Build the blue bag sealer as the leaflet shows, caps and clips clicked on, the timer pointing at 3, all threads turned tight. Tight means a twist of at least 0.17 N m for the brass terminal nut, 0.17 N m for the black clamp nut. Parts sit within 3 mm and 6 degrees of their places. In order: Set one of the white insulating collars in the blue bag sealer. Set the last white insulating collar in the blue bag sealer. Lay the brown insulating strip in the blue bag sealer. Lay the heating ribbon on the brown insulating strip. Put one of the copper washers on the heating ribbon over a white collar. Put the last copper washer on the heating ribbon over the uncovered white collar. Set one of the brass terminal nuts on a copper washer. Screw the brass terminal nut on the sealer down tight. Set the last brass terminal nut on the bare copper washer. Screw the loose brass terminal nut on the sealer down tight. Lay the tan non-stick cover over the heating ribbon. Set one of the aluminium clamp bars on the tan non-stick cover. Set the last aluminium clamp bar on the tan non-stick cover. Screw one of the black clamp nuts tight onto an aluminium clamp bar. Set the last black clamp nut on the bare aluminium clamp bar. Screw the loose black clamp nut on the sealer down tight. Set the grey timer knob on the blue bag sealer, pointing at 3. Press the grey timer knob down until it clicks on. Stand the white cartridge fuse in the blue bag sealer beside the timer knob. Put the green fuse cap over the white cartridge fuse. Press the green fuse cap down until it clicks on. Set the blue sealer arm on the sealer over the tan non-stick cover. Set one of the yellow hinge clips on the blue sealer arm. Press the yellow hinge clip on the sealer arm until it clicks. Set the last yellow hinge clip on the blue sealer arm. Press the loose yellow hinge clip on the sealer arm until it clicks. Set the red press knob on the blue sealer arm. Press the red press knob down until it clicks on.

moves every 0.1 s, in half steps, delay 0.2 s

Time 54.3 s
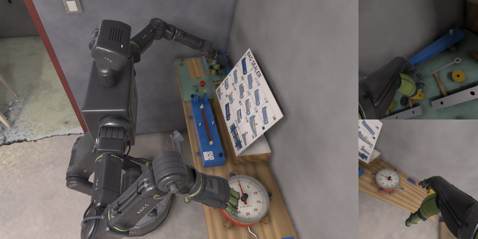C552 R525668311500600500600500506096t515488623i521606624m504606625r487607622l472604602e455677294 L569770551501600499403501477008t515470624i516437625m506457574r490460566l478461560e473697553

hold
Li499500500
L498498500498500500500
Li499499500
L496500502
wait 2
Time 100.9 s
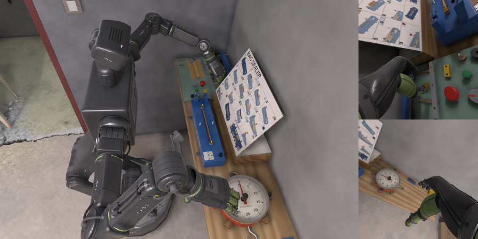C552 R525668311500600500600500506096t515488623i521606624m504606625r487607622l472604602e455677294 L560759523521597512447502585020t515477624i515429625m506456574r490460566l479461560e468690555

L506524508
L500514500
hold
hold
hold
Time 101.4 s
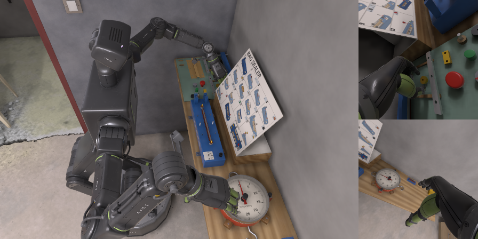C552 R525668311501600500600499506096t515488623i521606624m504606625r487607622l472604602e455677294 L564766527523597511452501588020t515478624i515429625m506456574r490460566l479461560e474695552

hold
hold
L498498500
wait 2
L498506498
L498516496e508498496
L498518498e506502496
L498514500e504508498
Le500506500
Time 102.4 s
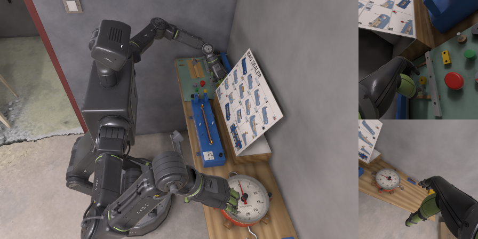C552 R525667311500600500600500506096t515488623i521606624m504606625r487607622l472604602e455677294 L564768526523597511452501588020t515478624i515429625m506456574r490460566l479461560e475695552

hold
hold
hold
Lt500496500i500503500
hold
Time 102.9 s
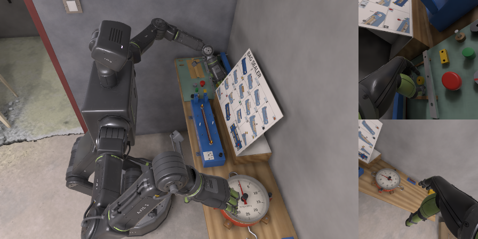C552 R525667311500600500600499506096t515488623i521606624m504606625r487607622l472604602e455677295 L564770526523597511452501588020t515478624i515429625m506456574r490460566l479461560e475696552

hold
Lt500497500i500503500
Lt500497500
Li500503500
Lt499497500i499503500
Lt499497500i499503500
Lt500497500i500503500
Lt500499500i500502500
